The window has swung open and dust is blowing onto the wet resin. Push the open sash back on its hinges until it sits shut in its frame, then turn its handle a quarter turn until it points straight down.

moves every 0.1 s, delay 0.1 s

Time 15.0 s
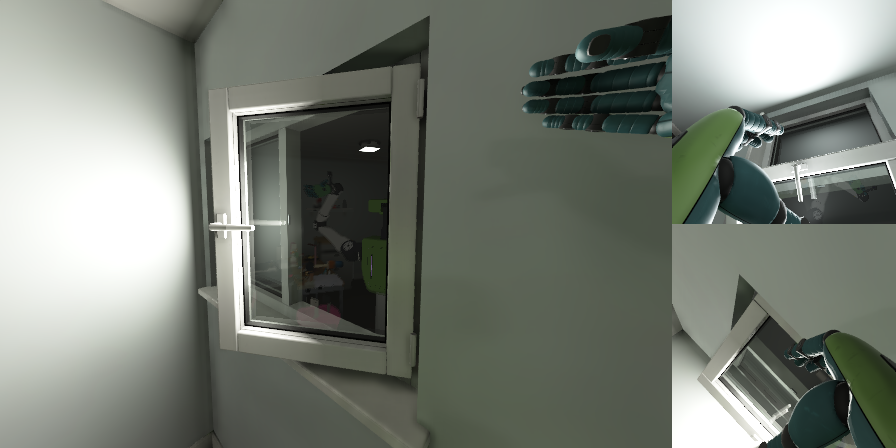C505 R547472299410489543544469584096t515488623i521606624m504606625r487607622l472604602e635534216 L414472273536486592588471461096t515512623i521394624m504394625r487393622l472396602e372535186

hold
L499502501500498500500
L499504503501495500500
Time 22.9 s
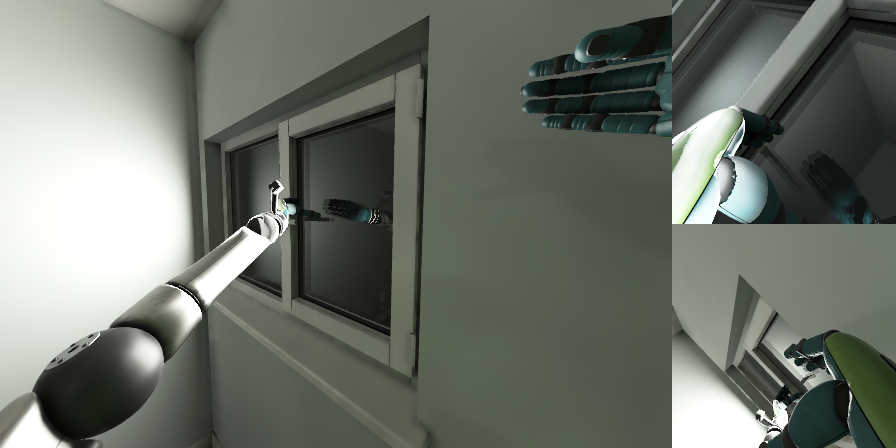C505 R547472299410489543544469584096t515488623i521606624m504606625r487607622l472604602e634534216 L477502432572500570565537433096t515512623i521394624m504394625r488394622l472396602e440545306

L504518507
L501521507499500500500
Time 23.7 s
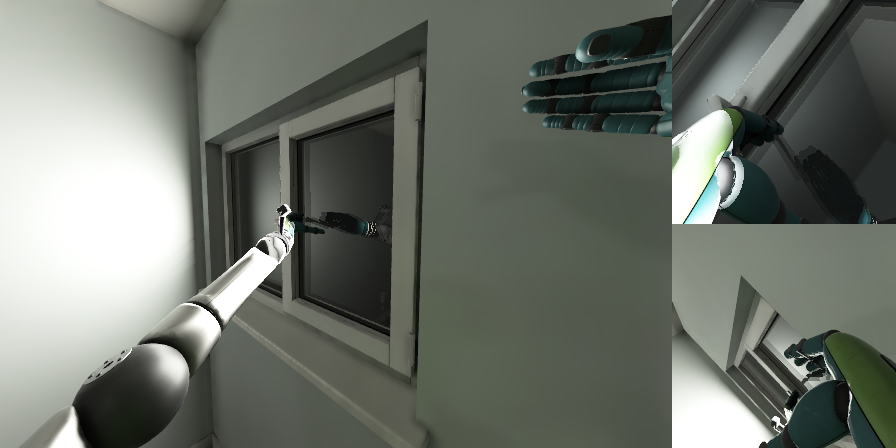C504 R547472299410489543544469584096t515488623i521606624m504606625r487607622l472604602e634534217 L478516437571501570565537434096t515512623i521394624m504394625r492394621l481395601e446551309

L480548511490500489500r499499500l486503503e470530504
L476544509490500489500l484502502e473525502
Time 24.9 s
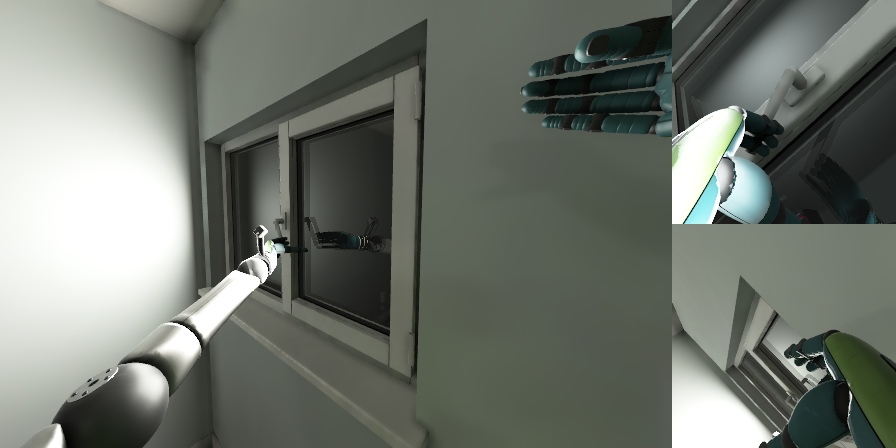C505 R547472299410489543544469584096t515488623i521606624m504606625r487607622l472604602e634534217 L463534442570499571571516431096t515512623i521394624m507404627r493409625l465395602e439558310

L485512505m495483497r488477494l505500500
Lm495482496r488475493
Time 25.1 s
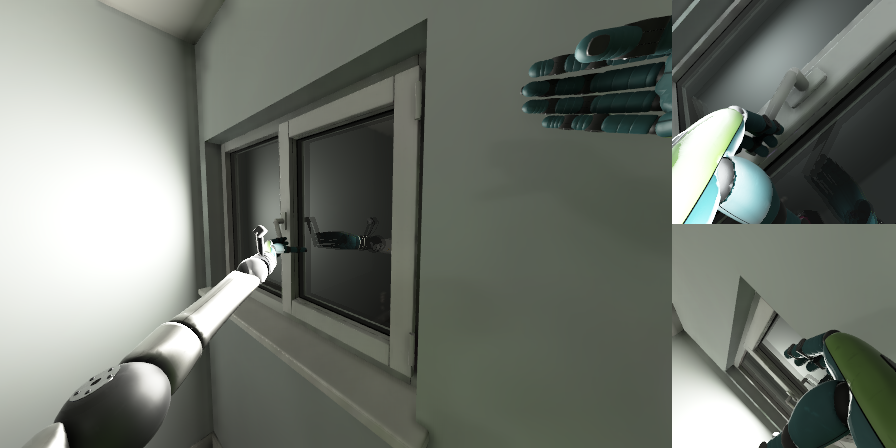C505 R547472299410489543544469584096t515488623i521606624m504606625r487607622l472604602e634534217 L463534442570499572571516431096t515512623i521394624m506402627r491408625l471398604e439558310

Lm495482495r487474492
Lm495483495r486473491
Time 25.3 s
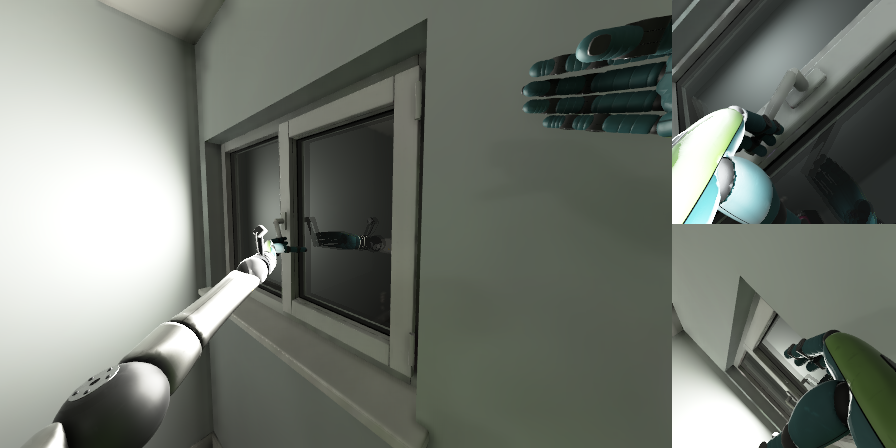C505 R547472299410489543544469584096t515488623i521606624m504606625r487607622l472604602e634534217 L463533442570499572571516431096t515512623i521394624m505399627r489406624l472396603e439558309

Lm496483495r486472490
L485513506r487471488
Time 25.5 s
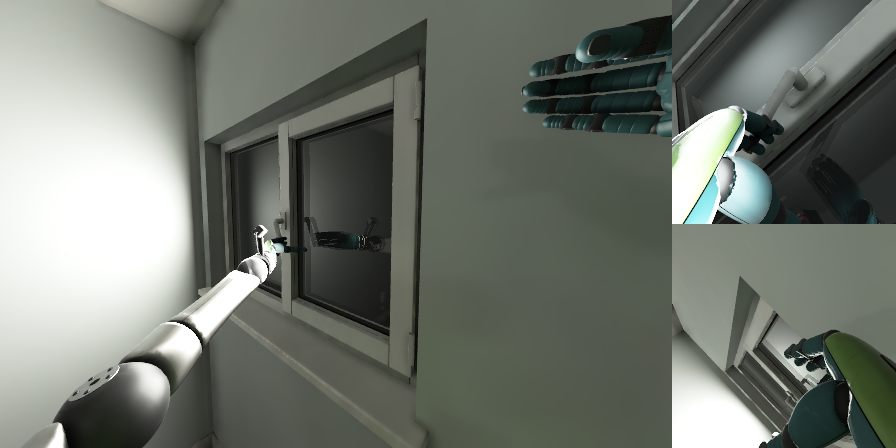C505 R547472299410489543544469584096t515488623i521606624m504606625r487607622l472604602e634534217 L463533442570499572571516431096t515512623i521394624m504396626r488404624l472396602e439558309

Lm497485496r487469487
L484513505r488469486
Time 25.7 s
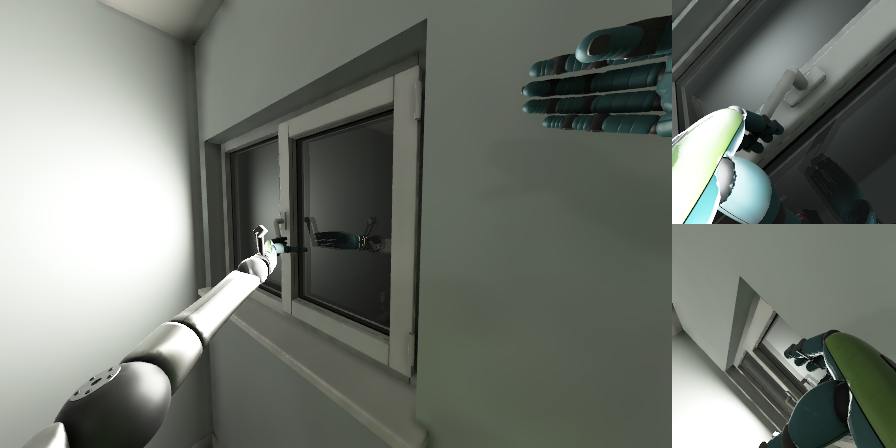C505 R547472299410489543544469584096t515488623i521606624m504606625r487607622l472604602e634534217 L463534442570499571571516431096t515512623i521394624m503393625r487400623l472396602e439558309

Lm498488497r488470486
Lr489469485
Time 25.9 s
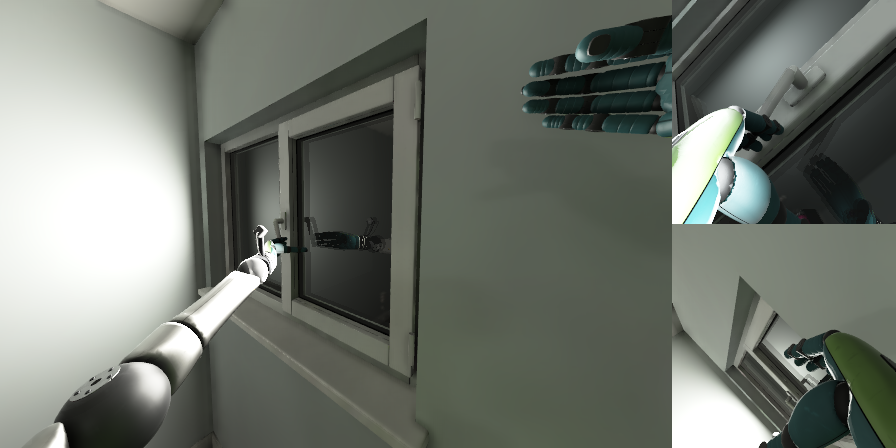C505 R547472299410489543544469584096t515488623i521606624m504606625r487607622l472604602e634534217 L463534442570499571570516431096t515512623i521394624m502391625r486398622l472396602e439558309

L485511505496498498500m499491497
L487507504494498497500m499492498r489469485
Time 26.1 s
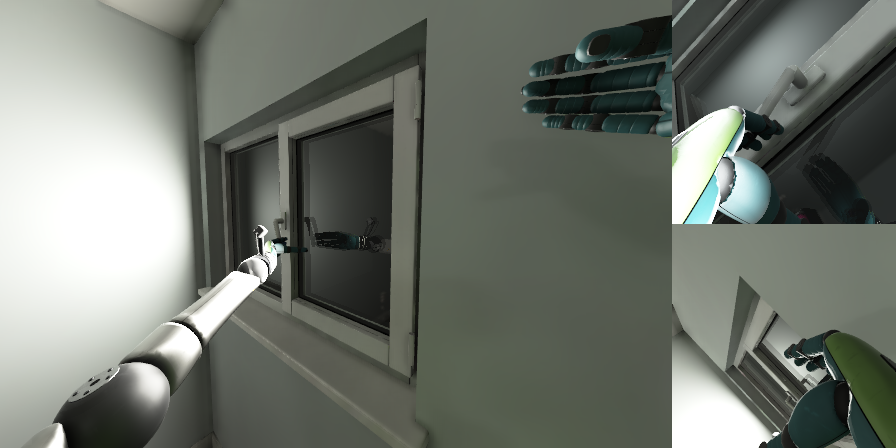C505 R547472299410489543544469584096t515488623i521606624m504606625r487607622l472604602e634534217 L464534442570499571570516431096t515512623i521394624m503390625r486397622l472396602e439558309

L493502501491497496500m499494498r489469484
L502497495487497494500m500496499r490470484
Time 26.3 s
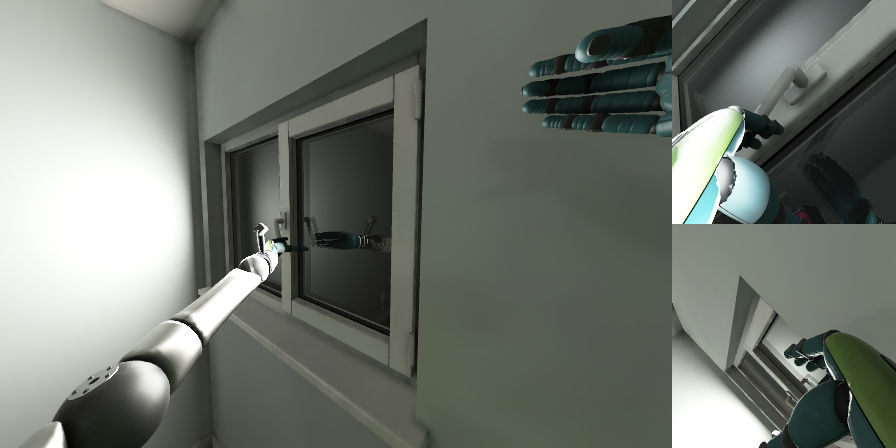C505 R547472299410489543544469584096t515488623i521606624m504606625r487607622l472604602e634534217 L464533441570500571571512430096t515512623i521394624m503386624r486393622l472396602e439557309

L510494490485496492500m501503500
L517493485485496491500m502508502r493481488
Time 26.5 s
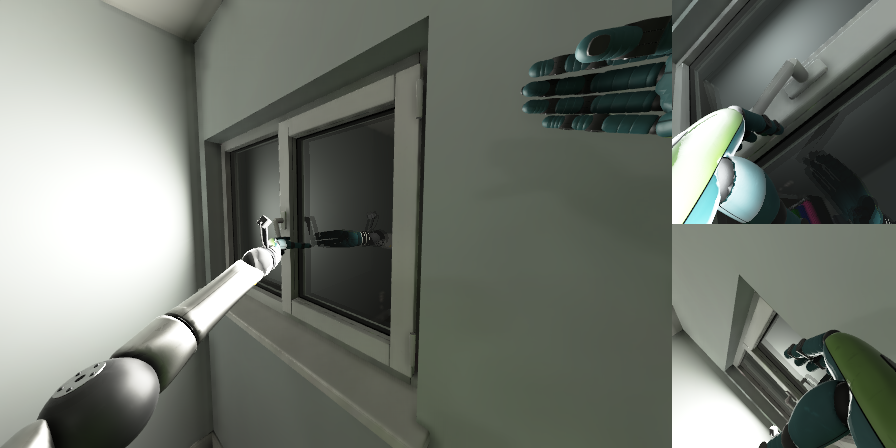C505 R547472299410489543544469584096t515488623i521606624m504606625r487607622l472604602e634534216 L467532440569502572572505430096t515512623i521394624m502383623r484384618l472396602e436556308

L521495484488498493500m501509502r494490493
L520496486492499495500m501506502r506514509
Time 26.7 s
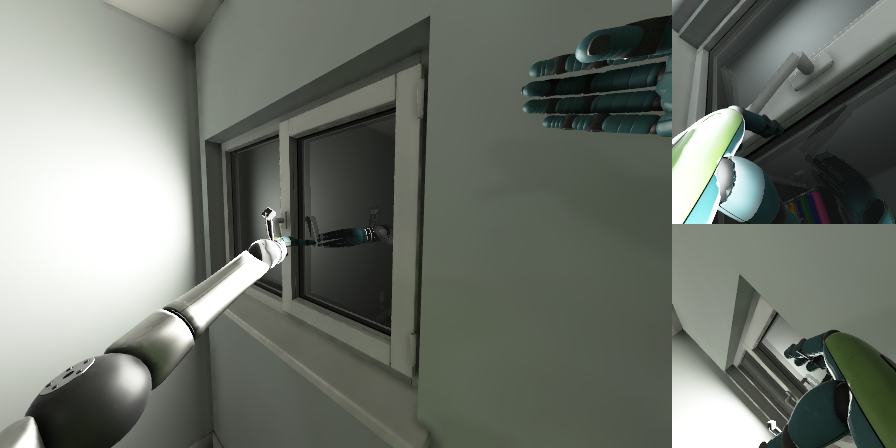C505 R547472299410489543544469584096t515488623i521606624m504606625r487607622l472604602e635534216 L472530436567506574574490433096t515512623i521394624m504389624r477366607l472396602e435554308

R500500500 L513499491495499497500r510524514
L506500496r510523512e499495499
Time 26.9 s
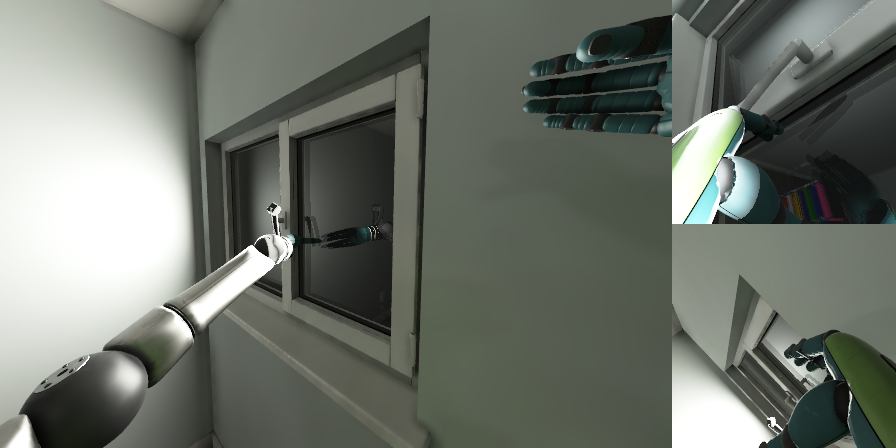C505 R547472299410489543544469584096t515488623i521606624m504606625r487607622l472604602e635534216 L475530434567508574574485434096t515512623i521394624m504392625r478369610l472396602e434553307

L501500499r505514505
hold
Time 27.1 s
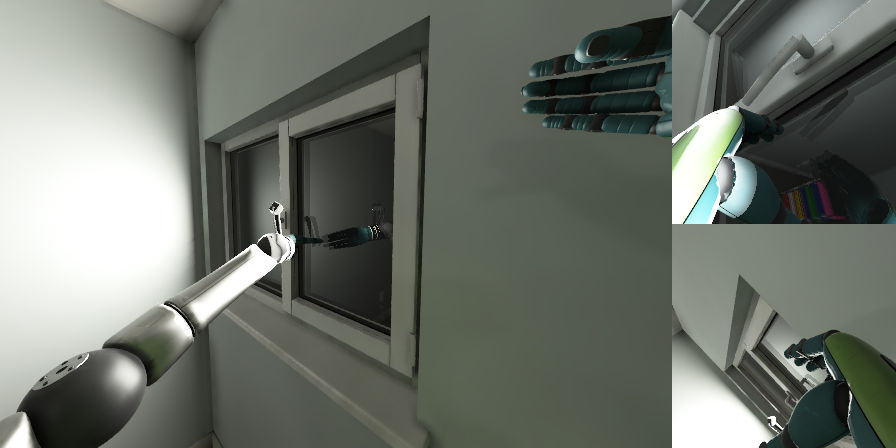C505 R547472299410489543544469584096t515488623i521606624m504606625r487607622l472604602e635534216 L476530433567508574574483435096t515512623i521394624m504393625r487389621l472396602e434552307

hold
R500500500 Lt503498501i500498499
Lt530480502i501490496m500493499r500498500l500499500
